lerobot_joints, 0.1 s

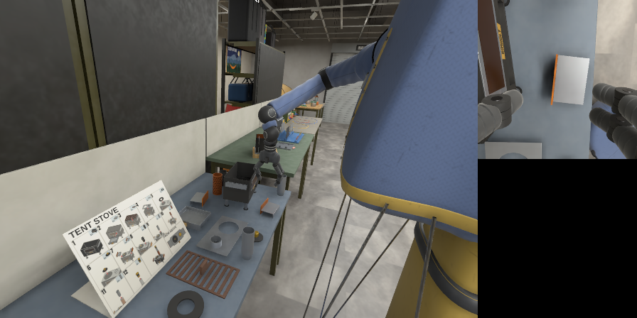R joints 77 66 -110 121 -71 -26 -36, 512 -446 198, 2 -14 -99, -100 -1 -1, 76, tips 0 -50 176, 15 48 178, -15 49 178. Torso joints 898. Base. Camera 182 664 721, 39 -85 -34, -90 -43 5
{"j1.pos": 77.1, "j2.pos": 66.4, "j3.pos": -109.7, "j4.pos": 121.4, "j5.pos": -71.2, "j6.pos": -26.1, "j7.pos": -36.4, "grip.pos": 50, "thumb_x.pos": 0.0, "thumb_y.pos": -50.0, "thumb_z.pos": 176.5, "index_x.pos": 15.2, "index_y.pos": 48.3, "index_z.pos": 178.0, "middle_x.pos": -15.2, "middle_y.pos": 48.6, "middle_z.pos": 178.2, "t1.pos": 897.7, "forward.pos": 0.0, "left.pos": 0.0, "turn_left.pos": 0.0}

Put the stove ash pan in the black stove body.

{"j1.pos": 74.7, "j2.pos": 65.6, "j3.pos": -109.9, "j4.pos": 119.6, "j5.pos": -69.1, "j6.pos": -27.0, "j7.pos": -35.3, "grip.pos": 50, "thumb_x.pos": 0.0, "thumb_y.pos": -50.3, "thumb_z.pos": 176.5, "index_x.pos": 15.2, "index_y.pos": 49.2, "index_z.pos": 178.0, "middle_x.pos": -15.2, "middle_y.pos": 48.9, "middle_z.pos": 178.2, "t1.pos": 897.8, "forward.pos": -0.1, "left.pos": 0.0, "turn_left.pos": 0.0}
